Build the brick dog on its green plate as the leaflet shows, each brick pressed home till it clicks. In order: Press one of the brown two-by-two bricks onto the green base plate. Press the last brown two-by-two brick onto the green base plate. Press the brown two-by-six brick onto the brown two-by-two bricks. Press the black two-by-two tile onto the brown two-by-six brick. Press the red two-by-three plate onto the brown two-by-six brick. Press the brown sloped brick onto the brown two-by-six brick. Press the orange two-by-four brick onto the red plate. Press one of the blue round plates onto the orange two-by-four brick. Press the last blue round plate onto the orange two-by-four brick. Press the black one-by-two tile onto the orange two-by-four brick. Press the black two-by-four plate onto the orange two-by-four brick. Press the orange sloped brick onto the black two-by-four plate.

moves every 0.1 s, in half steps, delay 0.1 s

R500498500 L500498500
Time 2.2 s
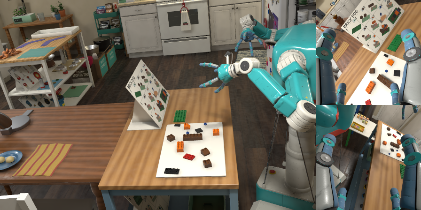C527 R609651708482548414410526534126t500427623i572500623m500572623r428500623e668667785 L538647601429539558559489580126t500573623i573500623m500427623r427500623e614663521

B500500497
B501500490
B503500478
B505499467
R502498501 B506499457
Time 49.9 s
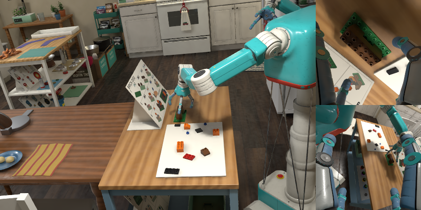C527 R628622705450548428429526566126t500427623i572500623m500572623r428500623e714637753 L503705655477596513596525485100t500557623i592500612m500444623r406500611e530642578

L518496455520492530500t500493500m500511499
L522494450518484525500t500492500m500511495
L525494440517476515500t500492500m500512491r497500497
L528496430516472505500t500492499m500513489
L528498424510468495500t500493497m500510492
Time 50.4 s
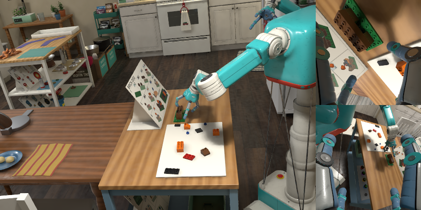C527 R628622705450548427429526566126t500427623i572500623m500572623r428500623e714637753 L508704642453585524587549502072t500547623i592500612m500462619r407500611e536640560

L526498430503470484500t500491494m500504496
L518498443496474476500t500490491m500502499
L516500451492476469500t500489492m500502499e501468486
L514500453492478469500t500491497i503500497m500509496r498500498
L516502447492484469500t500504503i504500496m500501500r497500497
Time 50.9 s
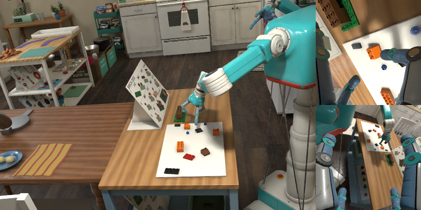C527 R628622705450548428429526566126t500427623i572500623m500572623r428500623e714637753 L514704625461591514590534526048t500532614i592500612m500471611r407500611e540631550

L521504437489492467500t500502500m500498501
L521512437490496471500t500499496
L518522447493498481500t500495496i504500497m500504498
L513522463497500492500t500490495i501500499m500514492r499500499
L507510483t500501500i503500497m500501500r496500496
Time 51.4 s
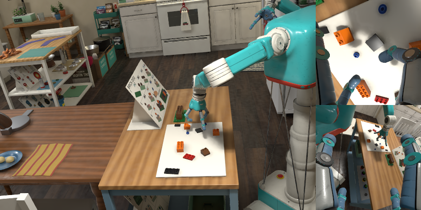C527 R628622705450548428429526566126t500427623i572500623m500572623r428500623e714637753 L520708610485599504594513532044t500529612i593500612m500473611r408500612e541619546

Lt500501500m500495503
Lm500491504
L500498500t500501500
Li501500499
hold
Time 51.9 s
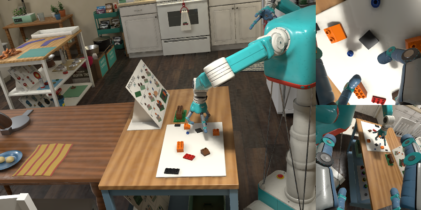C527 R628622705450548428429526566126t500427623i572500623m500572623r428500623e714637753 L521709608486599503594512532043t500528611i596500609m500472611r408500612e541619545

L500498500r498500498
hold
Lr496500496
hold
L502498500
L502502502500500498500
L503518516499502492500
L505536533495504484500
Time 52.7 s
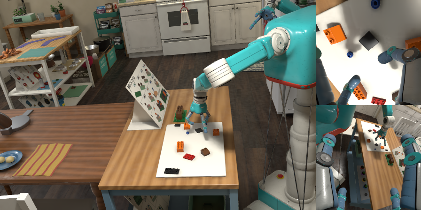C527 R629622705450548428429526566126t500427623i572500623m500572623r428500623e714637753 L521710608487599503594511532044t500529611i596500608m500472611r408500612e541620545

L505548535495506482500
L506552525495506484500
L505544510497502490500r498500498
L502532502
L500518498r496500496
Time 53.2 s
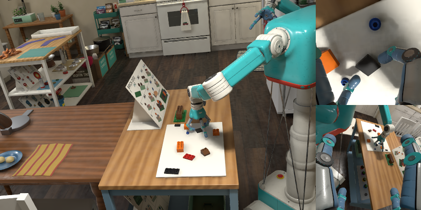C527 R628622705450548428429526566126t500427623i572500623m500572623r428500623e714637753 L522723615500600500596500528044t500529611i596500608m500472611r408500612e540637552

hold
hold
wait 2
Lt500494500m500504500
L498496498m500505500
Lt500494500
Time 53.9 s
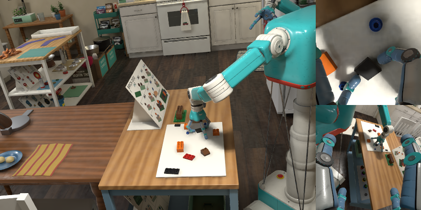C527 R628622705450548428429526566126t500427623i572500623m500572623r428500623e714637753 L522725615500600500596500528040t500526611i596500608m500473611r408500612e540639553

Lt500496500m500505500
L500498500t500497500m500505500
Lt500497500m500505500
Lt500497500m500505500
Lt500500499m500503499
Lt500498498i498500502m500506497r498500498
Lt500496497i497500503m500507496r499500499
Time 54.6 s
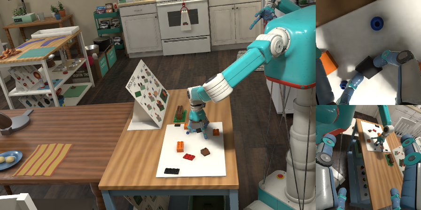C527 R628622705450548428429526566126t500427623i572500623m500572623r428500623e714637753 L522724614500600500596500528027t500520611i596500608m500480611r408500612e540638553

Lt500496498m500506497
Li495500504r499500499
L500496498
L500480498
L500460500500500502500i498500502m500506497
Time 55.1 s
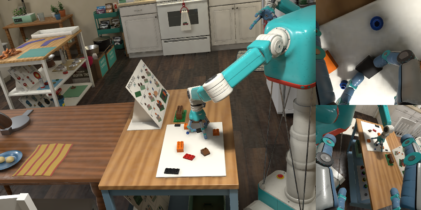C527 R628622705450548428429526566126t500427623i572500623m500572623r428500623e714637753 L522724614500600500596500528027t500520611i591500613m500480611r410500614e540638553

L500448504503504512500t500495498i497500502m500507497r498500499
L497448508506508523500t500495497m500508496
L495458516508510527500
L492466525510510531500t500493496i497500502m500510494r501500500
L487476533509510533500
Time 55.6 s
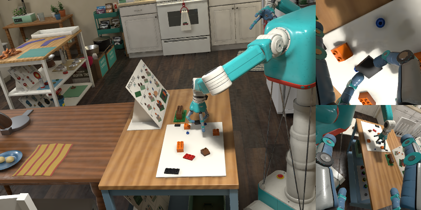C527 R629622705450548428429526566126t500427623i572500623m500572623r428500623e714637753 L520712617483598505596515523026t500520611i587500615m500480611r409500613e539629550

L487482535510510531500t500492495i496500502m500512493r504500503e506526498
L487488537512510531500i496500502m500513492r506500504
L483490543512512531500
L473490562508516523500t500491494i497500502m500515491
L466492580503520510500t500490494i497500502r504500502
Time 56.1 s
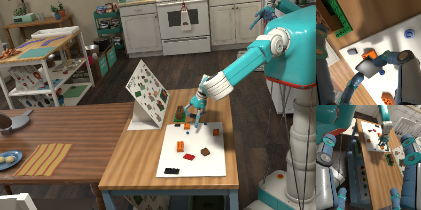C527 R629622705450548428429526566126t500427623i572500623m500572623r428500623e714637753 L514708631457588519590541514026t500520611i582500618m500480611r416500617e540638553

L461494583496522498500i497500502m500516490r505500503
L464496575489520485500t500489493i497500502m500517489r505500503
L471496558486514477500t500488492i497500502m500518488r505500502
L478496546484512473500
L483496537482510471500i498500501r503500501
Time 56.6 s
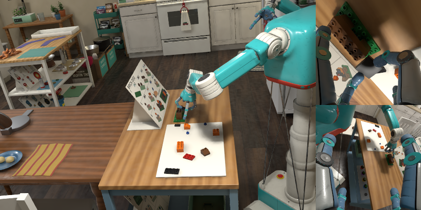C527 R628622705450548428429526566126t500427623i572500623m500572623r428500623e714637753 L506708648470594517595531498026t500520611i579500621m500480611r422500621e534642567

L485496535482508471500
L483496533482508471500
L483496535482508473500
L483498539487510481500
L483502539493510487500
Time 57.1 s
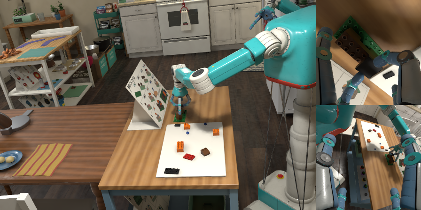C527 R628622705450548428429526566126t500427623i572500623m500572623r428500623e714637753 L502708658497600503599504486026t500520611i577500621m500480611r424500621e529644587

L490508523
L498514506i499500500r501500501
L500514498
L500510498
hold
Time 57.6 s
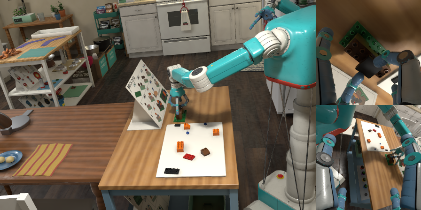C527 R628622705450548428429526566126t500427623i572500623m500572623r428500623e714637753 L500711662500600501599500483026t500520611i576500622m500480611r424500622e529645597

hold
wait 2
L502496498498500500500
L502498498
L502502500
L500506498
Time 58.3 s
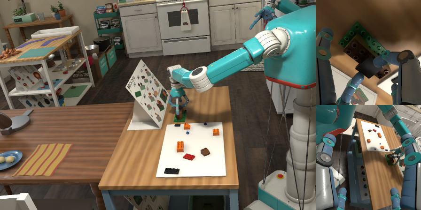C527 R628622705450548428429526566126t500427623i572500623m500572623r428500623e714637753 L500712662500600500599500483026t500520611i576500622m500480611r425500622e529646597

L500504498
L502510498
L502520500
L500522500
L500520498
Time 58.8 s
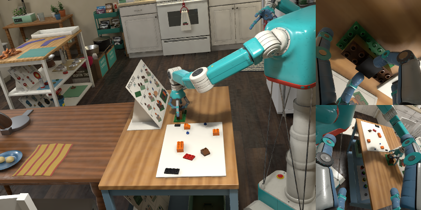C527 R629622705450548428429526566126t500427623i572500623m500572623r428500623e714637753 L500715662500600500599500483026t500520611i576500622m500480611r425500622e530647598

hold
L500514498498500498500
hold
L502514498t500488494i499500500m500517490
hold
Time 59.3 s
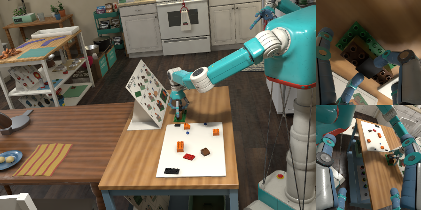C527 R629622705450548428429526566126t500427623i572500623m500572623r428500623e714637753 L500715662501600500599499483027t500521610i575500622m500481610r425500622e530647598

hold
L500500500t500494498m500509496
L500500498t500501500i501500500m500501500
Lt500502500m500499500
Lt500503500m500497500
L504500498t500504500m500495500
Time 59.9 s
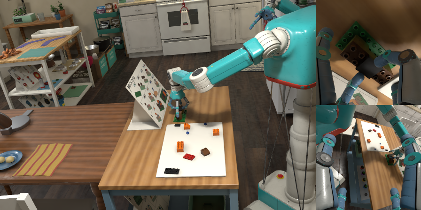C527 R628622705450548428429526566126t500427623i572500623m500572623r428500623e714637753 L500715662501600500599499483028t500522610i576500622m500481610r425500622e530647598

L502496498t500506500i506500497m500492500r494500497
L502478500i512500494m500492500r488500494
L500460496502498502500i512500493m500495501r488500493
L500456480505492510500i511500493r489500493
L501466462508484521500i508500493
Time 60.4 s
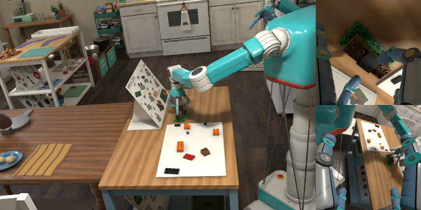C527 R628622705450548428429526566126t500427623i572500623m500572623r428500623e714637753 L500711662499600501599501484043t500528611i588500616m500472611r413500616e529645597

L500478452512480525500i508500493r494500496
L500488450514480527500t500500501
L500492448516480527500r496500497
L500494446516480527500r495500495
L500496444516480525500
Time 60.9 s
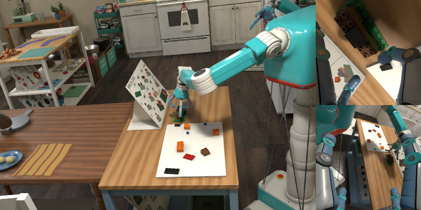C527 R628622705450548428429526566126t500427623i572500623m500572623r428500623e714637753 L500706649475596510597525504044t500528611i592500612m500472611r407500612e530640577

L501498440518478523500e524488430
L501498436518476523500r497500497
L501498430518474521500
L502498424519472518500r497500497
L503498416515470511500
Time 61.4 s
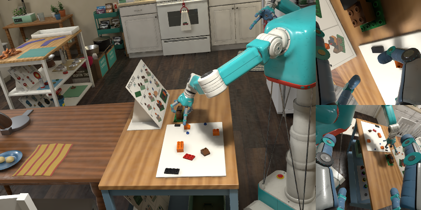C527 R628622705450548427429526566126t500427623i572500623m500572623r428500623e714637753 L499706632452586517586542530044t500528611i592500612m500472611r407500611e536635558

L503498410512466505500
L505498406510464501500
L511498405508464499500r495500495
L513498405508462499500e529462458
L517498407506462496500e531468460
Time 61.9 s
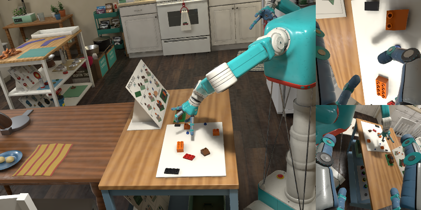C527 R628622705450548428429526566126t500427623i572500623m500572623r428500623e714637753 L501706607445583508570540560044t500528611i592500612m500472611r407500612e543624544

L519500407504462496500r497500497
L521500411503464492500r497500497
L523498414501468488500
Re500498500 L529498408493478485500e537470467
Re500498500 L534498400487490485500e560492451
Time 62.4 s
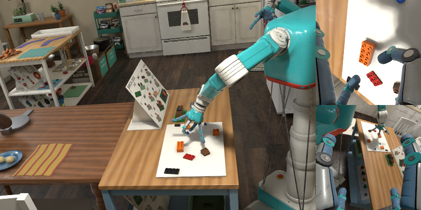C527 R628622705450548428429526566126t500427623i572500623m500572623r428500623e714637753 L506706582451587493550534580044t500528611i592500612m500472611r407500612e551614534

L534498400489496489500e583514438
L532500402494498494500e595522439
L528502418e596536451
L523502438498500498500e591548463
L513500467e556538482
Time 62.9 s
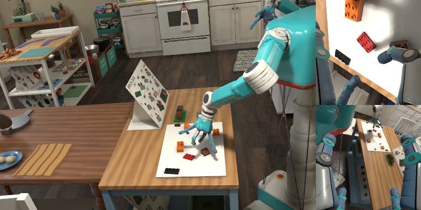C527 R629622705450548428429526566126t500427623i572500623m500572623r428500623e714637753 L515706558458590487550535580044t500528611i592500612m500472611r407500612e573617520

Le521516494
hold
hold
hold
hold
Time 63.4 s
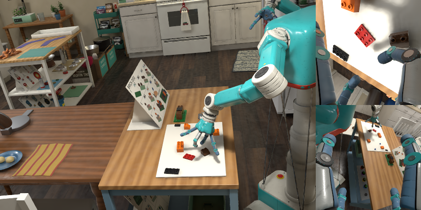C527 R628622705450548428429526566126t500427623i572500623m500572623r428500623e714637753 L516707555459590486550535579044t500528611i592500612m500472611r407500612e581622517

L484512505505500484500e475514512
L467526509510500469500e458532521
L461534513513500463500e450542528
L465536511513500463500e441532534
L469536510511500463500e439526537
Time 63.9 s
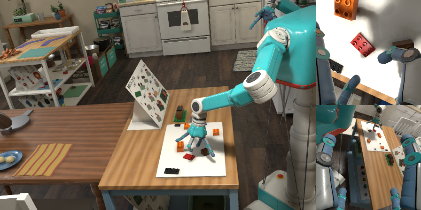C527 R628622705450548428429526566126t500427623i572500623m500572623r428500623e714636753 L510713557479598493556517581044t500528611i592500612m500472611r407500612e574627521

L477540506511500465500
L488542505508500479500
L496540502505500490500
L500524500
hold
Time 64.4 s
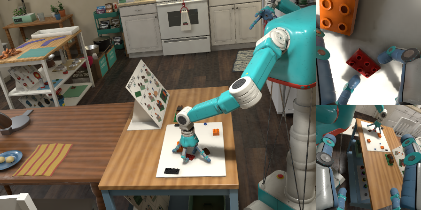C527 R628622705450548428429526566126t500427623i572500623m500572623r428500623e714636753 L506724559501600500557499582044t500528611i592500612m500472611r407500612e562636529

hold
hold
Lt500490500m500508500
Lt500487500m500512500
Lm500512500
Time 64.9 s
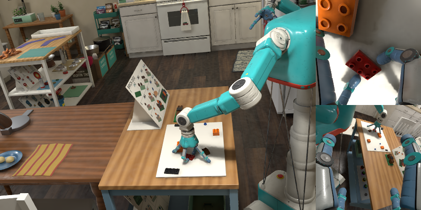C527 R628622705450548428429526566126t500427623i572500623m500572623r428500623e714636753 L506724559500600500557500582036t500524612i592500612m500475611r407500612e562636530

Lt500499498m500504498r497500497
Lt500496495i502500499m500509493r499500499
Lt500493493i499500501m500514489r502500501
Lt500494496i497500502m500509494r503500502
Lt500492496i496500503m500511494r502500502
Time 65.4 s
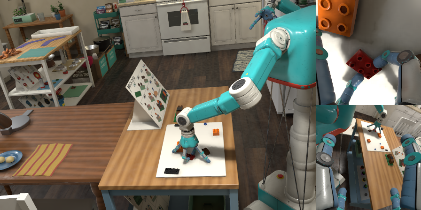C527 R628622705450548428429526566126t500427623i572500623m500572623r428500623e714636753 L506724559500600500557500582027t500520610i592500612m500480610r410500614e562636530

Lm500512493r501500501
Lt500491495i495500504m500513493r501500501
Lt500490494m500514492r502500502
Lm500515491r503500502
Lt500489493i497500502m500517490
Li497500502r504500502
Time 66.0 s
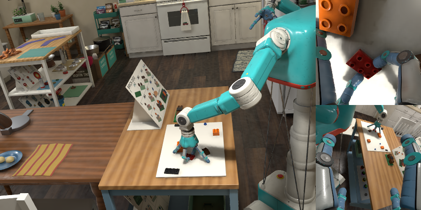C527 R629622705450548428429526566126t500427623i572500623m500572623r428500623e714636753 L506724559500600500557500582027t500519611i588500615m500479611r412500615e562636530

Lr505500503
hold
Li497500502m500517489r506500504
L502490498
L502472498
L500450500498504506500r505500503
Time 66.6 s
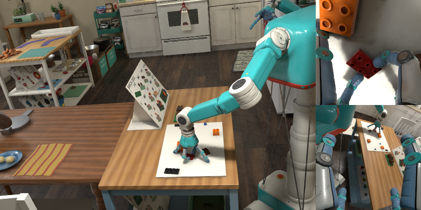C527 R628622705450548428429526566126t500427623i572500623m500572623r428500623e714636753 L506723559500600500557500582027t500519611i585500617m500480611r415500617e562636529

L500432506493510515500
L501428518490516525500
L501438534490518529500r502500501e517468483
L502452552492520529500e519504489
L499462566494520532500e510524499
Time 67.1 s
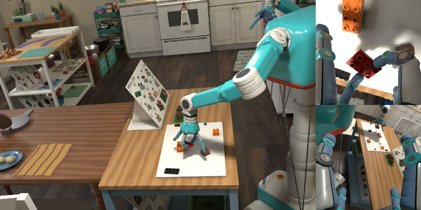C527 R629622705450548428429526566126t500427623i572500623m500572623r428500623e714636753 L506708563484599495564515575026t500519611i582500619m500480611r420500620e565624525

L498472578494522530500
L499478592496526528500r502500501
L498486602498528524500
L498492608500530520500e451516538
L498494608501530516500e446516544
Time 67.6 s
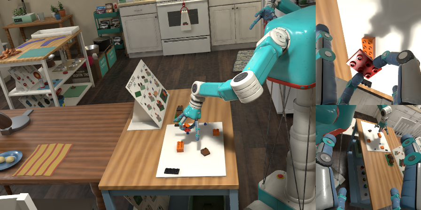C527 R629622705450548428429526566126t500427623i572500623m500572623r428500623e714636753 L505701586457590497573536558026t500519611i582500619m500480611r422500621e562629528

L498496608501530514500
L497498610503530512500
L497498610503530510500
L498498608502530504500
L496498608498530494500
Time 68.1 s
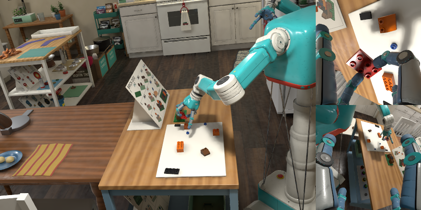C527 R628622705450548428429526566126t500427623i572500623m500572623r428500623e714636753 L504701616447584512581546537027t500519611i582500619m500480611r422500621e548637542

L496496606495530484500
L494496598490526477500e457526585
L495498588486522475500
L496498580484522473500
L496498574484520471500
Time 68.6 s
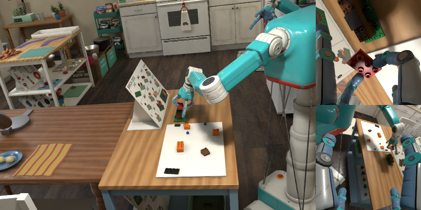C527 R628622705450548428429526566126t500427623i572500623m500572623r428500623e714636753 L502701644464592517593535512026t500519611i582500619m500480611r422500621e536644564

L496500572484518471500
L497504570482518473500
L497508568482520473500
L499518560484518477500
L498532546489516485500
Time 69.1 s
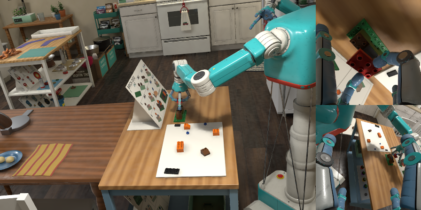C527 R628622705450548428429526566126t500427623i572500623m500572623r428500623e714636753 L502703663492600506599508490026t500519611i582500619m500480611r422500621e530647592

L500534526494512494500
L499528508
L500520500
L500512498
L500504498
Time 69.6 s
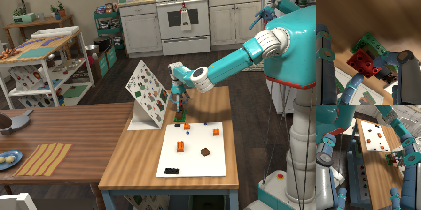C527 R628622705450548428429526566126t500427623i572500623m500572623r428500623e714636753 L502711670500600500598500482026t500519611i582500619m500480611r422500621e531649604

hold
hold
L502498498
hold
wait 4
L500500498500498500500
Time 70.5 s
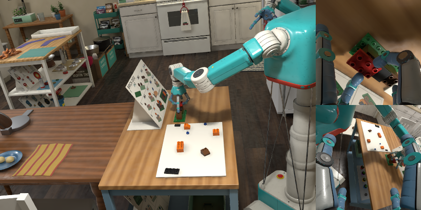C527 R628622705450548428429526566126t500427623i572500623m500572623r428500623e714636753 L502712670499600501598501482026t500519611i583500619m500480611r422500621e531650604

L500504498
L502504500
L502510500498500502500
L502518500496500502500
L502522500496500500500
